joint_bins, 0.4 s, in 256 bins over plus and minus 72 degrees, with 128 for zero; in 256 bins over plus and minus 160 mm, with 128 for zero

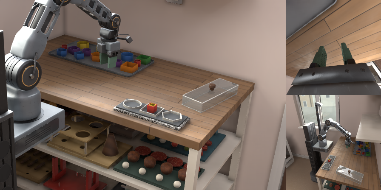R joints 8 27 99 0 55 10, 523 -69 84, 0 0 -100, -31 -95 1, 44. Torso joints 469. Base. Camera -1087 -1095 827, 80 42 -42, 49 -87 7

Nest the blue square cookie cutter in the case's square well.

110 140 109 127 135 155 119 128 128 128 128
